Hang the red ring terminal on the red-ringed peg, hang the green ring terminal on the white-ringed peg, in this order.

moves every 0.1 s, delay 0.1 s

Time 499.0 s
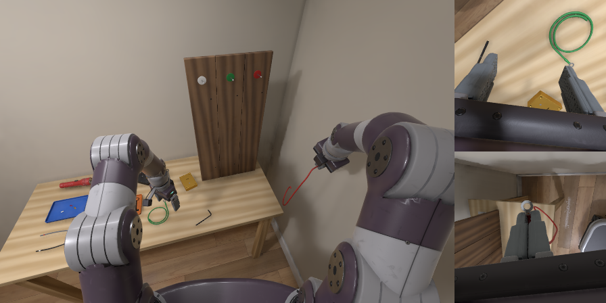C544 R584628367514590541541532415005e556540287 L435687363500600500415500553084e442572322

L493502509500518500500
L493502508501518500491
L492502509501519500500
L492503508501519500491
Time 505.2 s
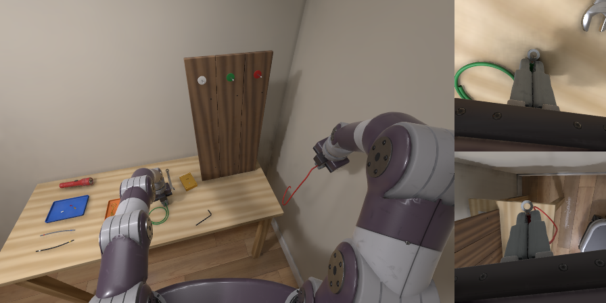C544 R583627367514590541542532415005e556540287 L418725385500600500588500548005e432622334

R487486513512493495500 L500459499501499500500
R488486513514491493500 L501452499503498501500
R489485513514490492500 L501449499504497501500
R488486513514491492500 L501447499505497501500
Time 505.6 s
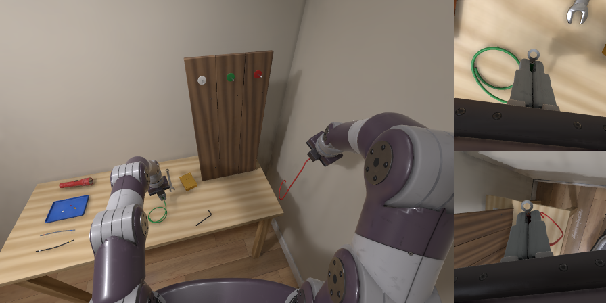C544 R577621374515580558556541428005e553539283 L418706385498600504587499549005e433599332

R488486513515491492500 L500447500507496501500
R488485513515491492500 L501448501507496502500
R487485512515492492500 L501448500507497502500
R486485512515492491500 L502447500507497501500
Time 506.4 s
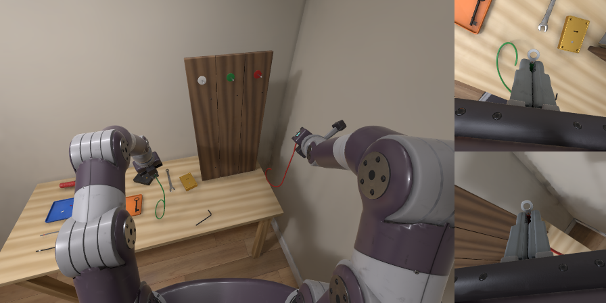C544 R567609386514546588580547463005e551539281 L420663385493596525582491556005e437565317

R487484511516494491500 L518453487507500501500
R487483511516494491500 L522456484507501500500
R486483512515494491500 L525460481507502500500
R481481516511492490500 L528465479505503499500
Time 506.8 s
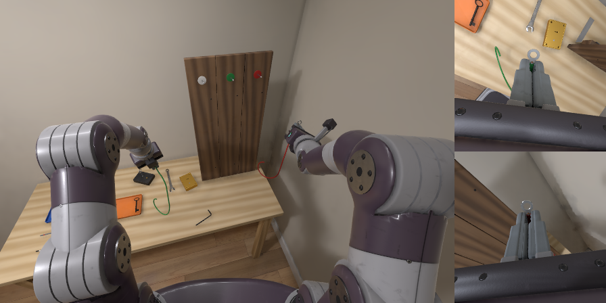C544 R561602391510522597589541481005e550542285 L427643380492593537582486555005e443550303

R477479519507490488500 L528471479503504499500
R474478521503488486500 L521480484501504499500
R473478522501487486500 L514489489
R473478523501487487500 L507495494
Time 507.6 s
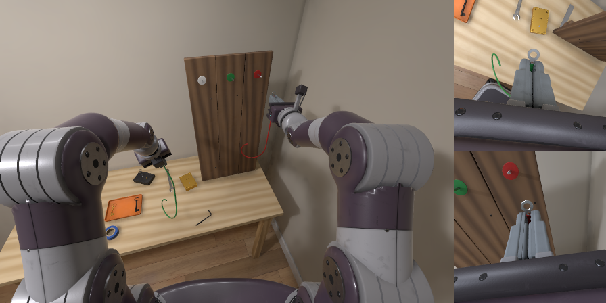C544 R540584411482509598598506518006e548544295 L440630371495590543585482549005e449541287

R492490515
R498494507500499500500
R500497501
hold
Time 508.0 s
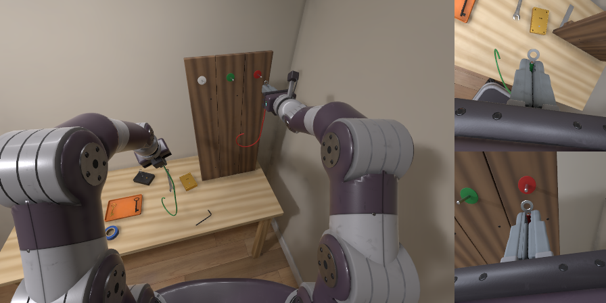C544 R535580419475509596597500525006e548546300 L440630371495590543585482549005e449541287

hold
hold
hold
hold
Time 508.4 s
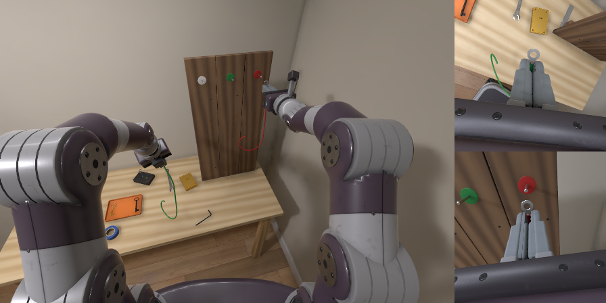C544 R535580419475509596597500525006e548546300 L440630371495590543585482549005e449541287

hold
hold
hold
hold
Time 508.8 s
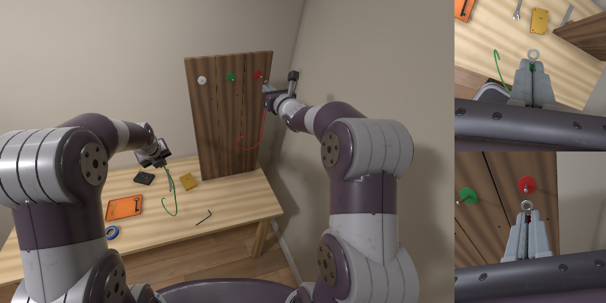C544 R535580419475509596597500525006e548546300 L440630371495590543585482549005e449541287

hold
hold
hold
hold
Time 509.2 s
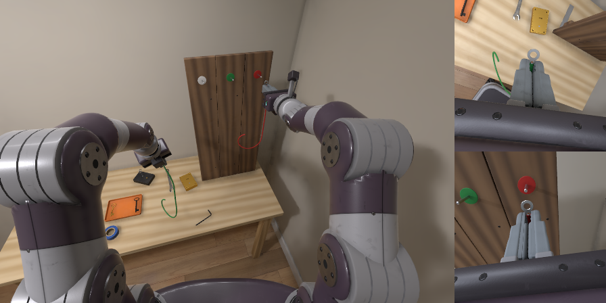C544 R535580419475509596597500525006e548546300 L440630371495590543585482549005e449541287

hold
hold
hold
hold
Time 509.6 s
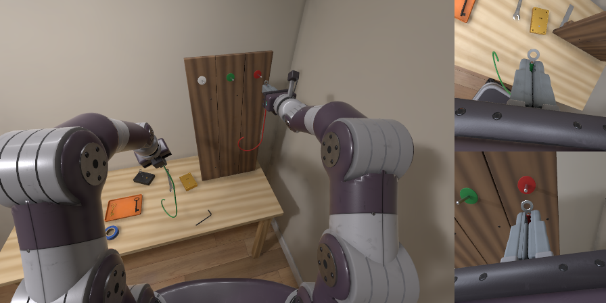C544 R535580419475509596597500525006e548546300 L440630371495590543585482549005e449541287

hold
hold
hold
hold
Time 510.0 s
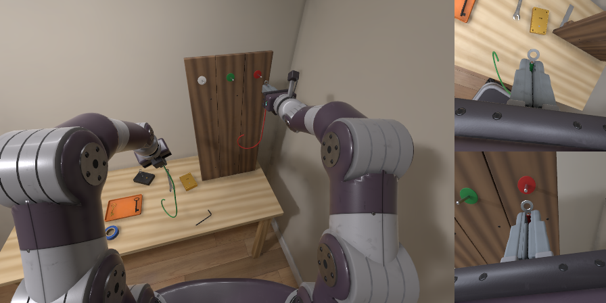C544 R535580419475509596597500525006e548546300 L440630371495590543585482549005e449541287

hold
hold
hold
R499499502
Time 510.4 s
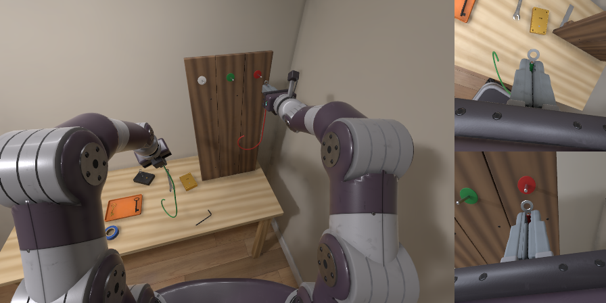C544 R535580419475509596597500525006e548546300 L440630371495590543585482549005e449541287

R498498506
R496497512
R494497516
R495497515
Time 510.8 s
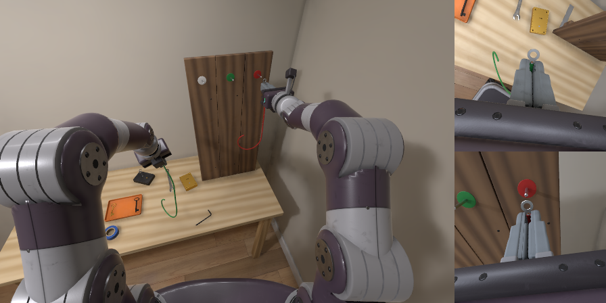C544 R534579424475509596597500525006e548548304 L440630371495590543585482549005e449541287

R496498512
R497499509
R498500507
R498500508
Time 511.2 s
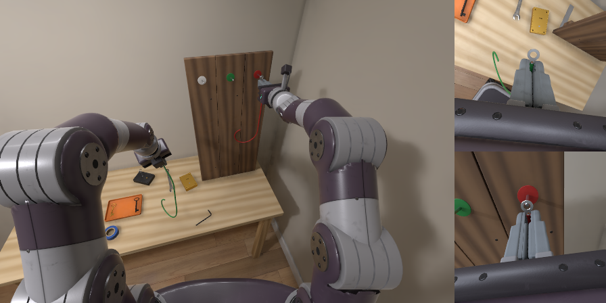C544 R532579429475509596597500525006e547551307 L440630371495590543585482549005e449541287

R497501510
R497501512
R497501512
R498501508
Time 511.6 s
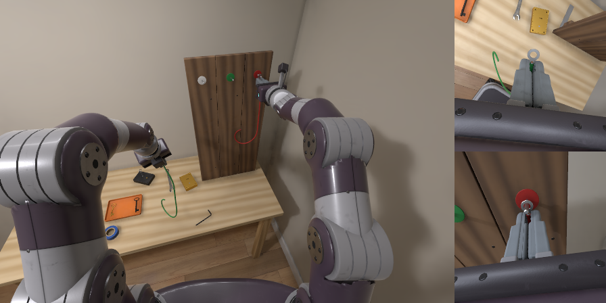C544 R531580435475509596597500525005e546555313 L440630371495590543585482549005e449541287

R499500504
hold
hold
hold
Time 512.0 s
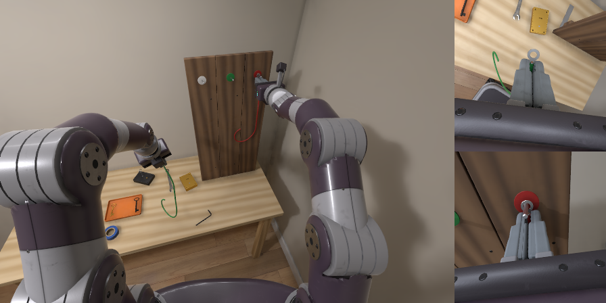C544 R530580436475509596597500525006e546556314 L440630370495590543585482549005e449541287

hold
hold
R500499498
hold
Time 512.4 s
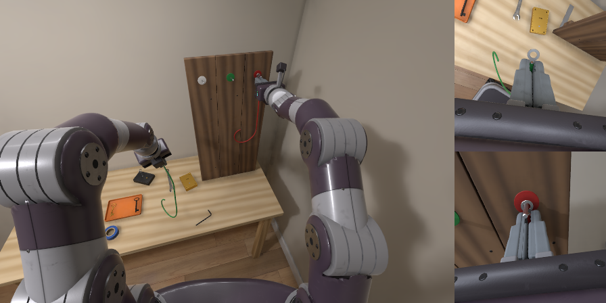C544 R530580436475509596597500525005e546556314 L440630371495590543585482549005e449541287

hold
hold
R500499498500500500540 L505495501500501500500
R500499498500500500540 L511490504501503501500
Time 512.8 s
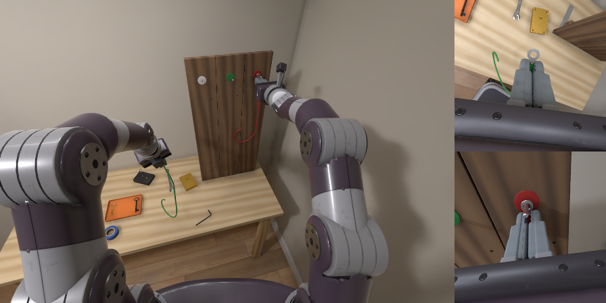C544 R530580436475509596597500525014e546556314 L441629371495590543586482548005e450541287

R501499499500500500540 L516484507504506504500
R501499499500500500522 L519480510507508507500
L518480511510508509500
R500499497 L516481510512508510500
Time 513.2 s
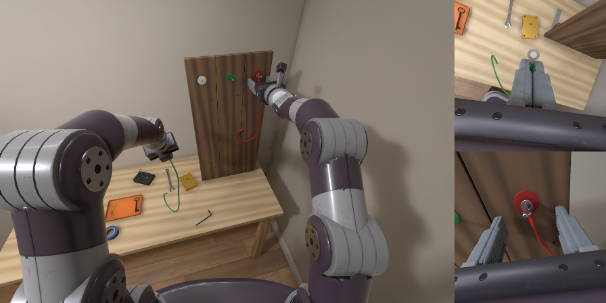C544 R530580436475509596597500525066e546556314 L448622375491585552592487538005e453540284

R501498492 L516481510512507511500
R504497484 L516481510512506511500
R508497471500501500500 L517480510513505510500
R512500460499503500500 L519479511514505510500
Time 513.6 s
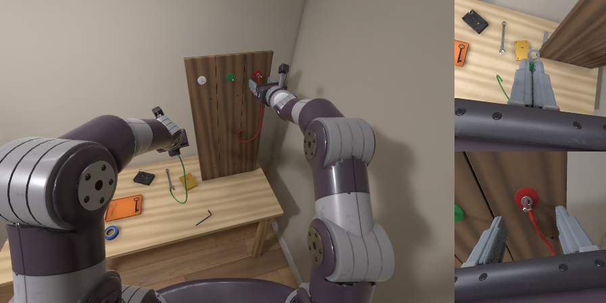C544 R532580431475509596597500525066e547553311 L454615380485574565596495528005e455540281

R517509457496504500500 L519478511515504510500e507506497
R521520459493504500500 L519477511515503509500e507505498
R524528464492504500500e506489479 L520476513516502509500e508506501
R525533467491505500500 L520475514516500508500e509504505
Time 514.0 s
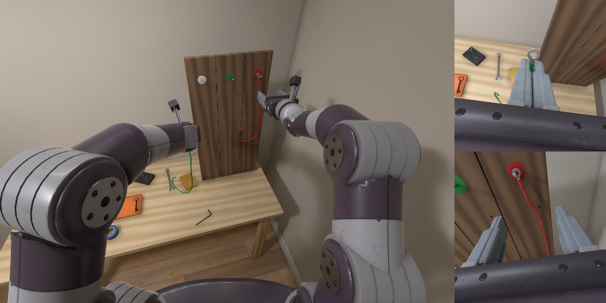C544 R540585414481515597598502519066e548545298 L463604386479555581597504523005e458541279

R525534467490505501500 L522474514517500507500e511503508
R525535466490506501500e502497492 L523473513517499506500e511508508
R524532467492506501500e504499488 L524470515518500503500e507506504
R522528470494505501500e502501493 L524468519518501501500e511510512
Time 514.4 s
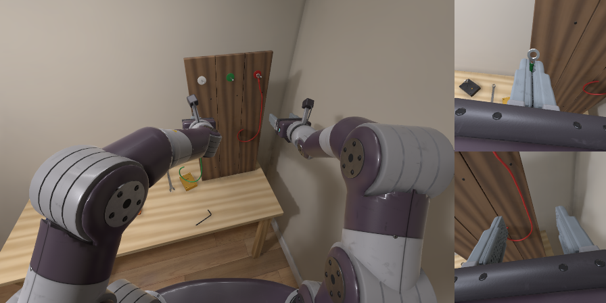C544 R551601400488528595599505511066e550542291 L473594392474532591597507525005e463545282

R516522478495504500500e503499497 L521469524517501500500e511513516
R510513487497503500500e501497500 L517472526514501499500e510513517
R504507493 L508480522509501498500
L500489515504500499500
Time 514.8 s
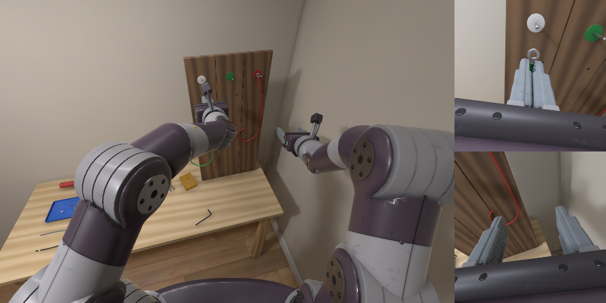C544 R557609392493533594600506505066e552541289 L482581403475511596597501525005e467549288

L496494506
L497498500
hold
hold
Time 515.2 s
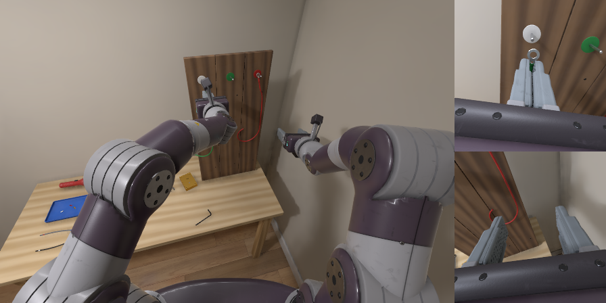C544 R557609391493533594600506505066e552541289 L482579406475509597597500525005e468550291

hold
hold
hold
R499499499 L498499499
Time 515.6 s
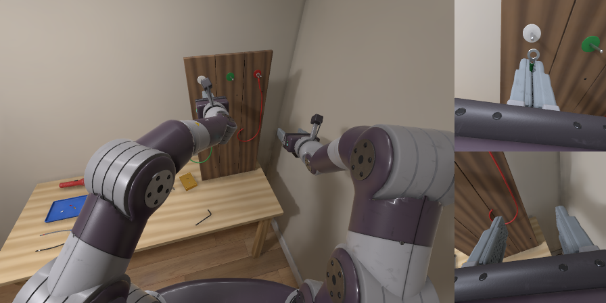C544 R557609391493533594600506505066e552541289 L482579406475509596597500525005e468550291

hold
hold
hold
hold
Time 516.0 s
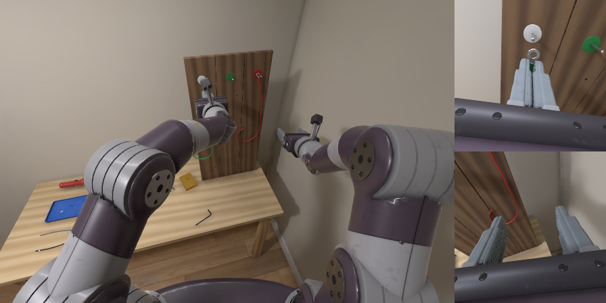C544 R557609392493533594600506505066e552541289 L481579406475509596597500525005e468550291

hold
hold
hold
hold
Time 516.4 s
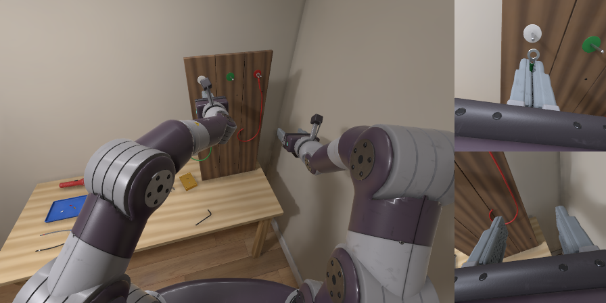C544 R557609392493533594600506505066e552541289 L481579406475509596597500525005e468550291

hold
L499499502
L497498506
L495497511
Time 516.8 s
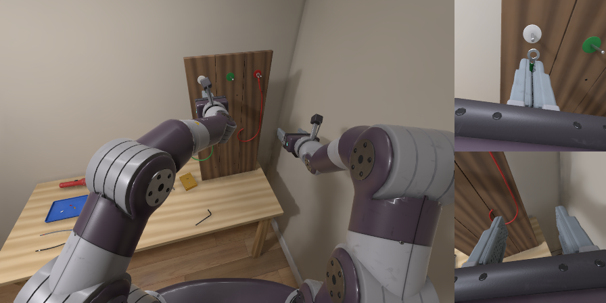C544 R557609392493533594600506505066e552541289 L481579407475509596597500525005e468550291

L494497515
L495497514501500500500
L496499511
L497499509
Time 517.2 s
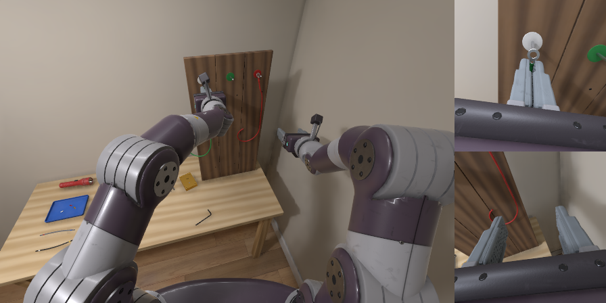C544 R557609391493533594600506505066e552541289 L479579413475509596597500525005e468552296

L497499508
L497501508
L497501510
L496501511
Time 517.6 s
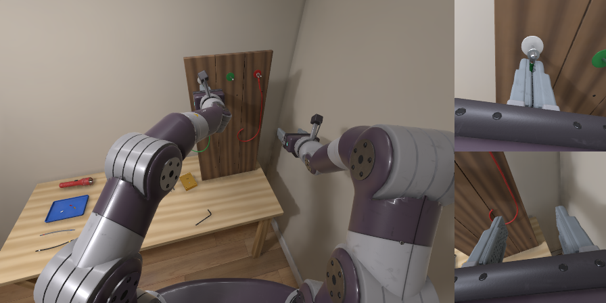C544 R557609391493533594600506505066e552541289 L478579418475509596597500525005e469554299

L496500511
L497501508
L498500504
hold
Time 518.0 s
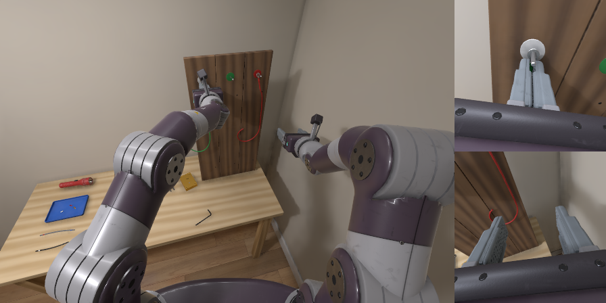C544 R557609391493533594600506505066e552541288 L477580423475509596597500525005e469556303

hold
hold
hold
hold
